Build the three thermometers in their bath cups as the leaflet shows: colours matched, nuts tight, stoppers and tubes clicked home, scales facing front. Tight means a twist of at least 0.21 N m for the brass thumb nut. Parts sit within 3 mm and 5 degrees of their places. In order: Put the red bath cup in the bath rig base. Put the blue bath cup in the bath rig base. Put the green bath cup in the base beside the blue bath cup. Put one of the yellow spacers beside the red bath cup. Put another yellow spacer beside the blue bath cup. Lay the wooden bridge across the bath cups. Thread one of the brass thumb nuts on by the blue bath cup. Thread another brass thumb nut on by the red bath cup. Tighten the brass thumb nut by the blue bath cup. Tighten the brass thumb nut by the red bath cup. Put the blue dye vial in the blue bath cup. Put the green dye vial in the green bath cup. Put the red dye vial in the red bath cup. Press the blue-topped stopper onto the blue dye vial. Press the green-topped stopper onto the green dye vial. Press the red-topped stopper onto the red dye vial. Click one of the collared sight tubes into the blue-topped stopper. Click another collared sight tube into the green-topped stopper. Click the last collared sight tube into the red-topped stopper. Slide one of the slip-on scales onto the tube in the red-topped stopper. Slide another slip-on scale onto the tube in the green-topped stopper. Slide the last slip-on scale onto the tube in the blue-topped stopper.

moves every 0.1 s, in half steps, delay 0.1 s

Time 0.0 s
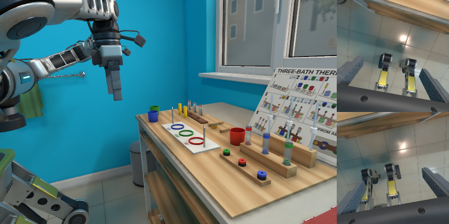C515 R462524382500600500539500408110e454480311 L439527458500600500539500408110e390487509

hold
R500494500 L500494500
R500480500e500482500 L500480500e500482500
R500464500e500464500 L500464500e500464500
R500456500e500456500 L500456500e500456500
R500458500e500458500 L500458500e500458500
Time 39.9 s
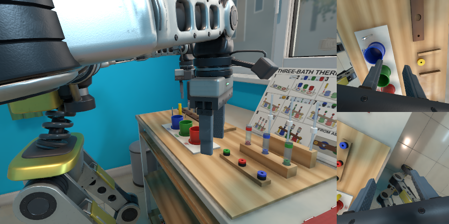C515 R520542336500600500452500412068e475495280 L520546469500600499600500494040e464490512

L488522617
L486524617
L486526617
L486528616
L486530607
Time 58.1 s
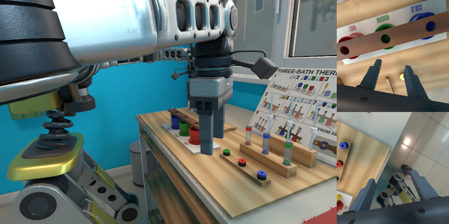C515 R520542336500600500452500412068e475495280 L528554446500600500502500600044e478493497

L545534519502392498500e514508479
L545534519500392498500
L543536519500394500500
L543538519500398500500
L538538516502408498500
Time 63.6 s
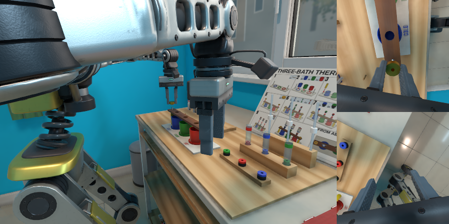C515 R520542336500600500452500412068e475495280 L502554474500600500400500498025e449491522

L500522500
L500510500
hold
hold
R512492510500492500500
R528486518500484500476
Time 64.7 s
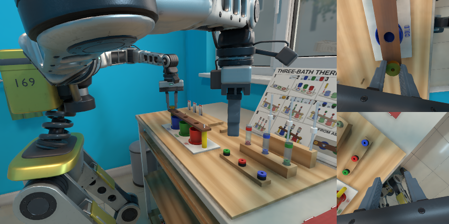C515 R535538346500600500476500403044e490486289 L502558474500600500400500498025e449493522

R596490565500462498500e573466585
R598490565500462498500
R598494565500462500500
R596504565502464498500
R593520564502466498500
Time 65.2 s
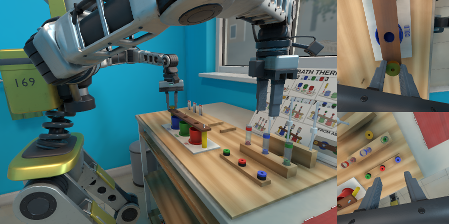C515 R561535364499600499511500401044e510479313 L502558474500600500400500498025e449493522

R584546556500472498500
R569572547500480498500
R547596527500490498500
R525608511
R509598502
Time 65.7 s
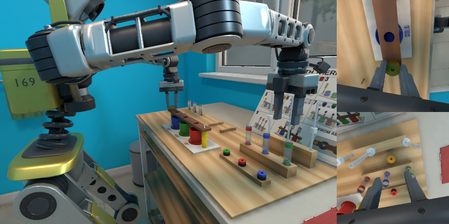C515 R581550378499600500533500406044e521489339 L502558474500600500400500498025e449493522

R502580500500500498500
R502556498
R502538498
R502518500
hold
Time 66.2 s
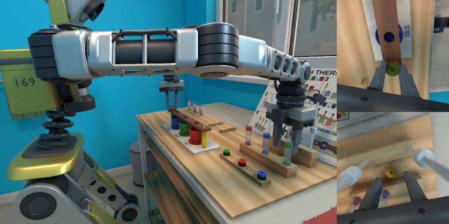C515 R582570378500600500533500406044e521499342 L502558474500600500400500498025e449493522

R500500500
hold
hold
R500504500
R500510500500498500500
R500512500
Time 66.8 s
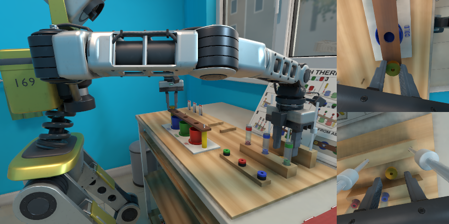C515 R582571378500600500533500406044e521500342 L502558474500600500400500498025e449493522

R500512500
R500512500
R500512500
R500512502
R500512502
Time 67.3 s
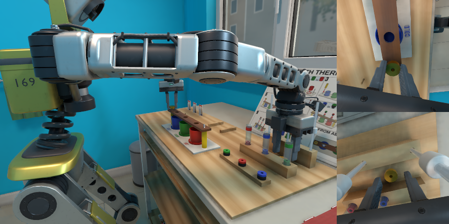C515 R582574378500600500534500406044e521502342 L502558474500600500400500498025e449493522

R500512500
R500512500
R500512500
R500512500
R500510500
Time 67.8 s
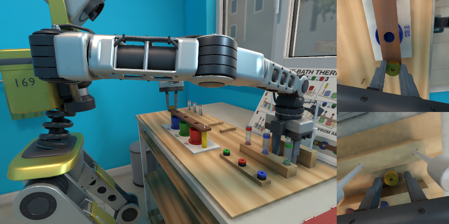C515 R582577378500600500534500406044e521504343 L502558474500600500400500498025e449493522

R500510500
hold
hold
R500500500500500500471
hold
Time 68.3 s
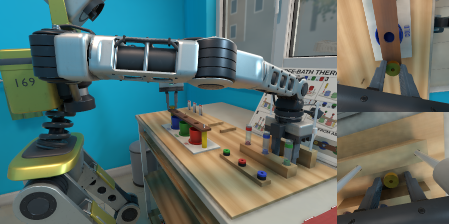C515 R582579378500600500534500406043e521505344 L502558474500600500400500498025e449493522

hold
hold
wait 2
R500492500
R500480500
R502464500e501472494
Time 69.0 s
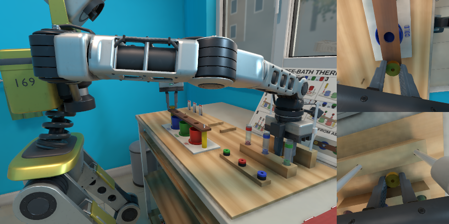C515 R581578378500600500534500406025e521504343 L502558474500600500400500498025e449493522

R500452502
R500438502
R500428500
R500418500
R498414500
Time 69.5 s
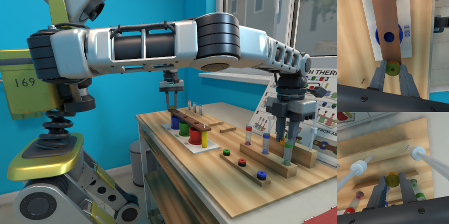C515 R582562378500600500534500406025e521496341 L502558474500600500400500498025e449493522

R489404506
R475400516
R449416529
R423442541500498502500
R408472548
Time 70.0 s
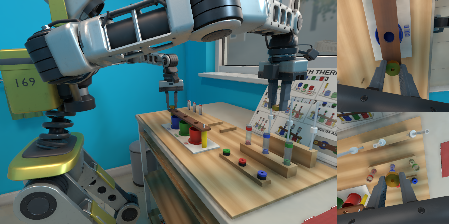C515 R573538383501600500534500406025e519483336 L502558474500600500400500498025e449493522

R403496553e490476482
R402514556500498500500
R399522554
R399528554
R405530553
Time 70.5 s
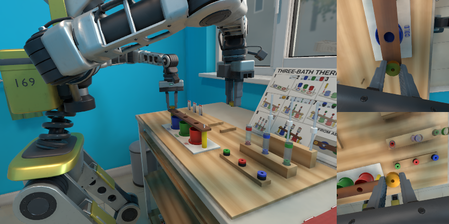C515 R546538397501600500536499407025e517477331 L502558474500600500400500498025e449493522

R420532546500498502500
R436532536
R458528523
R478524511
R493514504
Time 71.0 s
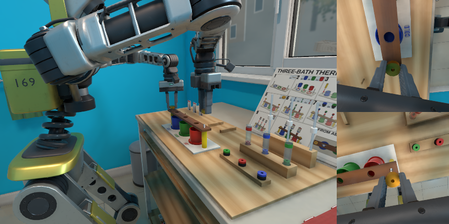C515 R529546406501600500536499407025e518478336 L502558474500600500400500498025e449493522

hold
hold
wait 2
R500510502
R498522502
R498538502e503510505
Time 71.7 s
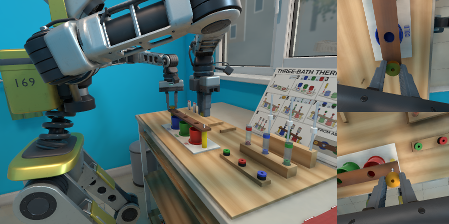C515 R528549407500600500536500407025e519479337 L502558474500600500400500498025e449493522

R500546500
R500538500
R500522500
R500510500
R500502500
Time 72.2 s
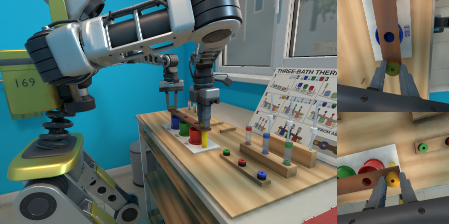C515 R528557407501600500536500407025e520483338 L502558474500600500400500498025e449493522

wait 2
R500502500500532500500 L500502500500534500500
R500502500500564500500 L500502500500570500500
R500502500500586500500 L500502500500594500500e500496500
R500502502500600500500 L500502500500608500500
R500502502500606500500e498490502 L500502500500614500500
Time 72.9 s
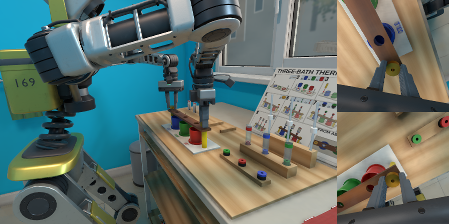C515 R528557407501600500497500400025e520482338 L502558474500600500409500541025e449493522

R500502500502606500500 L500502500498614500500
R500502500500606500500e497486505 L500502500498614500500
R500502500500606500500 L500502500500614500500e500498500
R500502500500606500500 L500502500500614500500
R500502500500606500500 L500502500500616500500
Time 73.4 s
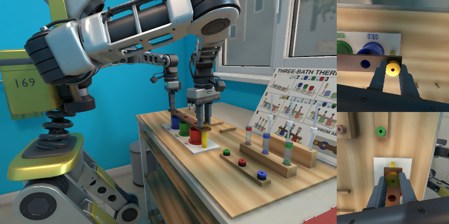C515 R528558407500600500414500449025e519479340 L502558474500600500492500600025e449493522

R500502500500606500500 L500504500500616500500
R500502500500606500500 L500504500500614500500e500500500
R500502500500604500500 L500504500498614500500
R500502500500604500500e495484507 L500504500500614500500
R500502500500606500500 L500504500500614500500e500500500
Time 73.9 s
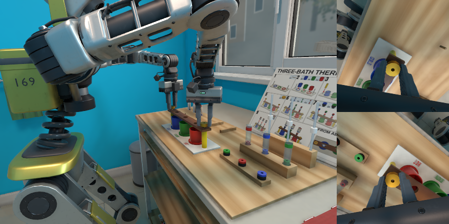C515 R529558407500600500410500544025e519477341 L502558474500600500584500553025e449493522

R500502500500606500500 L500504500500614500500
R500502500500606500500 L500504500500614500500
R500502498500606500500 L500504500500616502500
R500502498500606500500e494482509 L500504500500616502500e502496500
R500502498500606500500 L500504500500614500500
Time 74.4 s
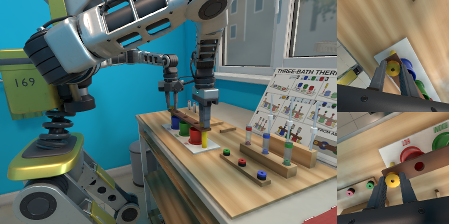C515 R529558407500600500489500599025e517473342 L502558474500600500587500451025e449494522

R500502500500604500500 L500504500500614500500
R500502500500604500500e497492507 L500504500500614502500
R498502500500606500500e500500502 L500504500500614500500
R498502500500604500500 L500504500500612500500
R498502500500586500500 L500504500500594500500
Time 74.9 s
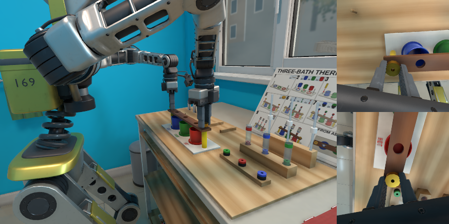C515 R529558407500600501577500564025e516469344 L502558474500600500498500400025e449493522

R500504500500564500511 L500504500500570500511
R500504500500534500500 L500504500500538500500
R500502500500510500500
R500498500
R500498500500494500500 L500498500500494500500
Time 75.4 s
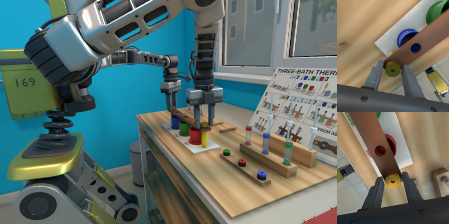C515 R528558407500600500598500519036e516467345 L502558474500600500447500415036e449494522

R500500502500466500500 L500500500500466500500e503494497
R500500500500434500500 L500500500500432500500
R500500500500408500500 L500500500500408500500
R500500500500392500500 L500500500500392500500
R500500500500386500500 L500500500500386500500e500498500
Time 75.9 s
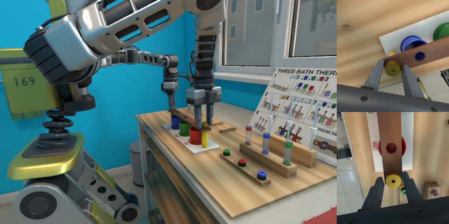C515 R528558407500600500580500560036e517470344 L502558474500600500489500401036e449494522

R502500500500384500500 L500500500500386500500
R500500500500386500500 L500500500500386500500
R500500500500386500500 L500500500500384500500e502494498
R500500500500384500500e501512496 L500500500500384500500
R500500500500384500500 L500498500500386500500
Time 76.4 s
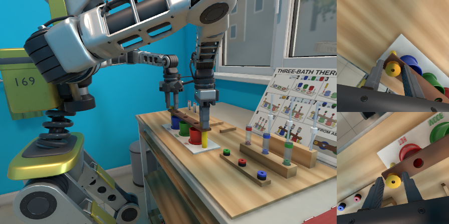C515 R528558407500600500485500599036e518476341 L502558474500600500582500443036e449493522

R500498502500386500500 L500498500500386500500
R500502500500386500500 L500502500500384500500
R502500500500384500500 L500500500500384500500
R500500500500384500500e501508496 L500500500500386500500
R500500500500386500500 L500500500500386500500
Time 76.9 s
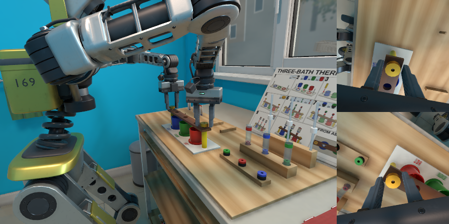C515 R528558407500600499405500532036e519479340 L502558474500600500588500547036e449493522

R500500500500386500500 L500500500500384500500e500498500
R500500500500386502500 L500500500500384500500
R498500500500384500500 L500500500500386500500
R500502500500384500500 L500500500500386500500e498494500
R500500500500386500500e500504498 L500500500500384500500
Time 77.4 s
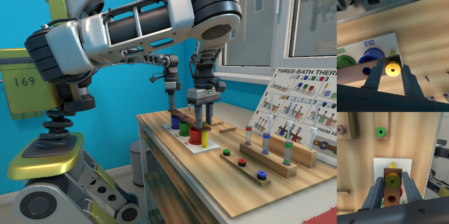C515 R528558407500600500427500431036e520482338 L502558474500600500500500600036e449494522

R500500500500386500500 L500498500500384500500
R500498502500384500500 L500500500502386500500
R500500500500384500500 L500502500502386500500
R500500500500386500500 L500500500500384500500
R498500500500386500500e500502502 L500498500498384500500
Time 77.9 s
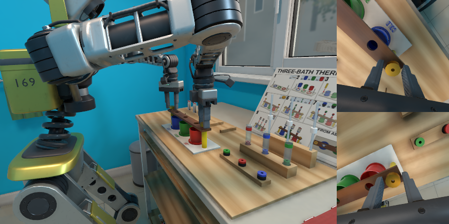C515 R529558407500600500527500404036e520484337 L502558474500600500412500547036e449493522

R500500500500388500500 L500500500500388500500
R500500500500406500500 L500500500500408500500
R500500500500430500479 L500500498500432500479e500492500
R500500500498462500500 L500500500500462500500
L500500500500486500500
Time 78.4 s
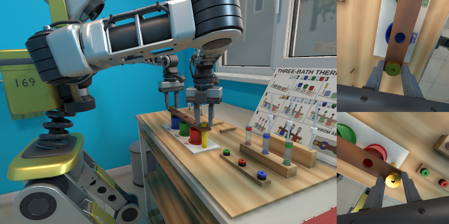C515 R528558407500600501593500463026e520486337 L502558474500600500409500458026e449493522

hold
hold
hold
R500500500500534500500 L500500500500536500500
R500500500500570500500 L500500500500572500500
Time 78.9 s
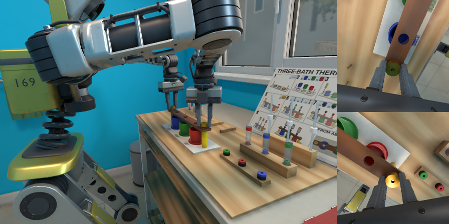C515 R528558407500600500594500465025e520486337 L502558474500600500410500456026e449492522

R500500500500594500500 L500500500500594500500
R500500500500608500500e498490502 L500500500500608500500
R500500500500614500500 L500500500500614500500
R500500500500614500500 L500500500500614500500
R500500500500614498500 L500500500500614500500e500498500
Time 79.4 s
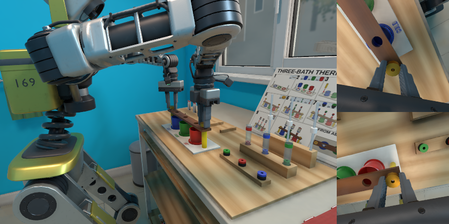C515 R528558407500600500526500403025e520484338 L502558474500600500412500548025e449493522

R500500500500616498500 L500500500500616500500
R500500500500616500500e498490502 L500500500500616500500
R500500500500616500500 L500500500500616500500
R500500500500616500500e497486507 L500500500500616500500e502496500
R500500500500614500500 L500500500500614500500
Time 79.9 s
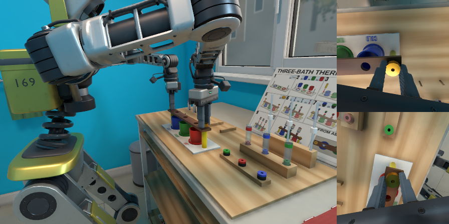C515 R528558407500600500426500433025e520482338 L502558474500600500502500600025e449494522

R500500500500614500500 L500500500500614500500
R500500500500616500500 L500500500500616500500
R498500500500616500500e497486507 L500500500500616500500e502496500
R498500500500616500500 L500500500500616500500
R498500500500614500500 L500500500500616500500
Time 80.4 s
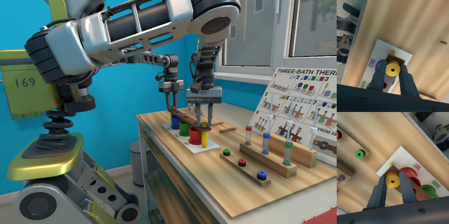C515 R528558407500600500406500534025e519479339 L502558474500600500589500545025e449493522

R498500500500614500500 L500500500500616500500
R498500500500616500500e496482509 L500500500500614500500
R498500500500616500500 L500500500500614500500
R498500500500614500500 L500500500500616500500e500494500
R498500500500614500500 L500500500500616500500
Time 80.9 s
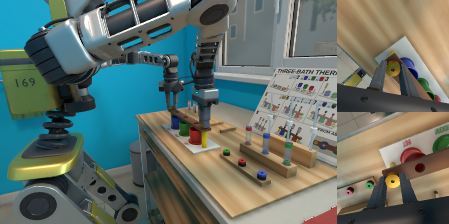C515 R528558407500600500486500599025e518475341 L502558474500600500581500442025e449494522

R498500500500616500500 L500500500500616500500
R498500500500616500500e494480511 L500500500500616500500
R498500500500614500500 L500500500500614500500
R498500500500610500500 L500500500500610500500
R498500500500594500500 L500500500500594500500e500498500
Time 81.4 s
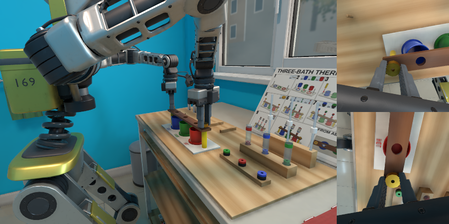C515 R528558407500600500581500559025e517470343 L502558474500600500487500401025e449494522

R498500500500570500511 L500500500500570500511
R498500500500538500500 L500500500500538500500
R500500500 L500500500500514500500
R502500500500502500500
R502500500500494500500 L500500500500494500500
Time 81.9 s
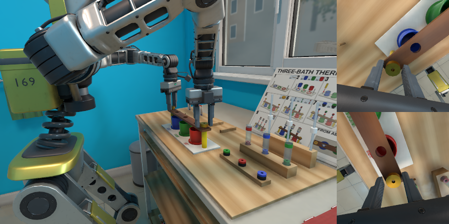C515 R528558407500600500598500519036e516468345 L502558474500600500446500416036e449494522

R500500500500466500500 L500500500500464500500
R500500500500432500500 L500500500500432500500
R500500500500406500500e505514493 L500500500500408500500e500496500
R500500500500392500500 L500500500500392500500
R500500500500388500500 L500500500500386500500
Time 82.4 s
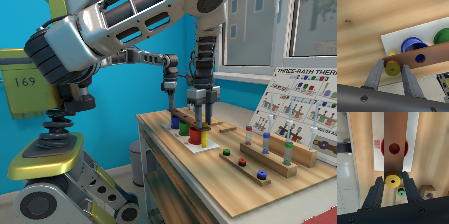C515 R528558407500600500573500568036e517470344 L502558474500600500498500400036e449494522

R500500500500386500500 L500500500500386500500
R500500500500384500500 L500500500500386500500e500498500
R500500500500384500500 L500500500500384500500
R500502500500386500500 L500500500500384500500
R500502500500386500500e501510496 L500502500500384500500e502496502
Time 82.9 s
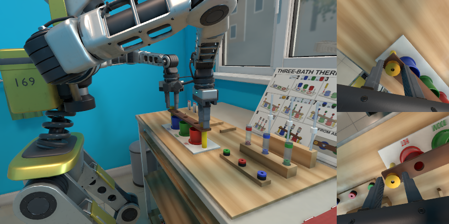C515 R528558407500600500474500597036e518475341 L502558474500600500588500452036e449494522

R500500500500386500500 L500500500500386500500
R500498500500384500500 L500498500500386500500
R500500500500384500500 L500500500500384500500
R500502500500386500500 L500502500500384500500e500500500
R500500500500386500500 L500500500500386500500
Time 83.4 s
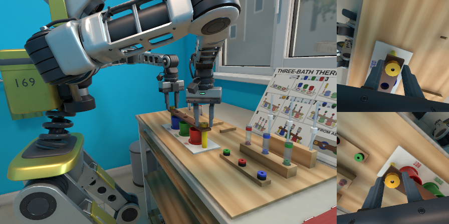C515 R528558407500600500402500522036e519479340 L502558474500600500583500555036e449494522

R500500500500384500500 L500500500500386500500
R500500500500384500500e500508498 L500500500502384500500e502496502
R500500500500386500500 L500500500502384500500
R500500500500386500500 L500500500500386500500
R500500500500384500500 L500500500500386500500
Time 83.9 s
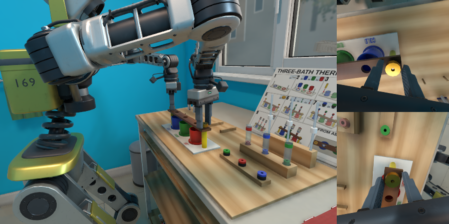C515 R528558407501600500435500424036e520482338 L502558474500600500490500599036e449493522

R500500500498384500500e502506500 L500500500500384500500e500496498
R500500500498386500500 L500500500500384500500
R500500500500386500500 L500500500500386500500
R502500500500386502500e501508494 L500500500500386500500
R500500500500384500500 L500500500500384500500
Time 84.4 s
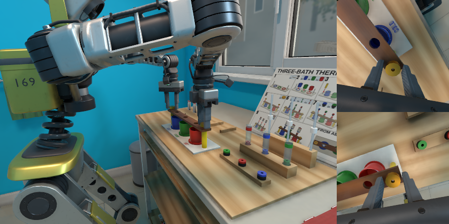C515 R528558407500600500537500407036e520485337 L502558474500600500407500537036e449493522

R498500500500388500500 L500500500500388500500e500496500
R500502500500406500500 L500500500500408500500
R502500500500430500479 L500500500500432500479
R500500500500462500500 L500500500500462500500
L500500500500486500500
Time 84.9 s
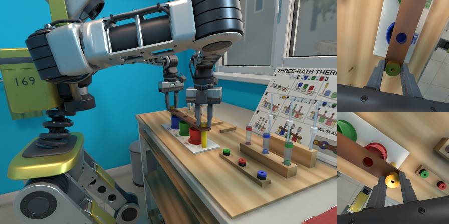C515 R528558407500600500594500466026e520487337 L502558474500600500410500456026e449493522

hold
hold
hold
R500500500500534500500 L500500500500534500500
R500500500500570500500e499490504 L500500500500572500500
R500500500500594500500 L500500500500594500500
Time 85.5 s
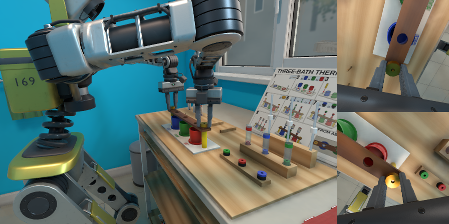C515 R528558407500600500591500458025e520487337 L502558474500600500407500463025e449493522

R500500500500608500500 L500500500500608500500e500496500
R500500500500614500500 L500500500500614500500
R500500500500614500500 L500500500500614500500
R500500500500614500500e498490502 L500500500500614500500
R500500500500616500500 L500500500500616500500e500498500
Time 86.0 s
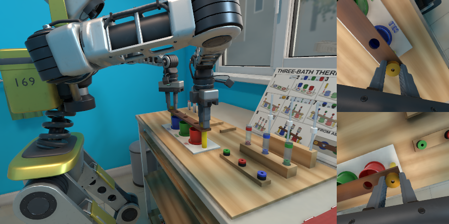C515 R528558407500600500515500401025e520485337 L502558474500600500418500557025e449493522

R500500500500616500500 L500500500500616500500
R500500500500614500500 L500500500500616500500
R500500500500614500500e497486505 L500500500500614500500e500496502
R500500500500616500500 L500500500500614500500
R500500500500616500500 L500500500500616500500
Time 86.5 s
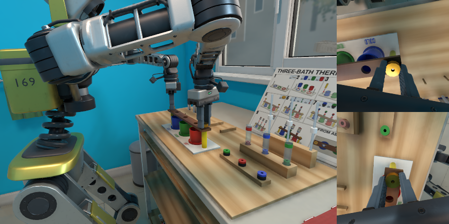C515 R528558407500600500420500440025e520482339 L502558474500600500512500599025e449493522

R500500500500616500500 L500500500500616500500
R500500500500614500500e497486505 L500500500500616500500e502498502
R500500500500614500500 L500500500500614500500
R498500500500616500500 L500500500500614500500
R498500500500616500500 L500500500500616500500
